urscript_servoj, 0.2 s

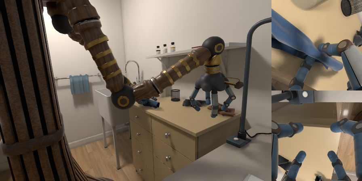R joints -5 15 33 109 5 -114 -158, 615 -407 270, 21 13 -97, -67 74 -5, 89, tips 0 -54 179, 54 0 179, 0 54 179, -54 0 179. L joints 47 73 -138 117 -6 -63 -60, 627 159 198, 72 -11 -69, 70 11 71, 12, tips 0 17 177, 140 0 161, 0 -15 176, -140 0 161. Torso joints 463. Base. Camera 0 -781 494, 48 86 -18, 86 -50 -7
servoj([-0.0793, 0.2630, 0.5693, 1.9036, 0.0827, -1.9948, -2.7615]) # right
rq_move(139) # right
set_thumb([0.000, -0.054, 0.179]) # right
set_index([0.054, 0.000, 0.179]) # right
set_middle([0.000, 0.054, 0.179]) # right
set_ring([-0.054, 0.000, 0.179]) # right
servoj([0.8288, 1.2759, -2.4133, 2.0354, -0.1076, -1.0941, -1.0498]) # left
rq_move(239) # left
set_thumb([0.000, 0.017, 0.177]) # left
set_index([0.140, 0.000, 0.161]) # left
set_middle([0.000, -0.015, 0.176]) # left
set_ring([-0.140, 0.000, 0.161]) # left
set_torso([0.463])
set_base([0.000, 0.000, 0.0000])

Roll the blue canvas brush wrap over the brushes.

set_index([0.055, 0.000, 0.179]) # right
set_middle([0.000, 0.055, 0.179]) # right
set_ring([-0.055, 0.000, 0.179]) # right
rq_move(255) # left
set_thumb([0.000, 0.014, 0.175]) # left
set_middle([0.000, -0.010, 0.174]) # left
set_ring([-0.139, 0.000, 0.161]) # left
set_base([0.000, 0.000, -0.0001])
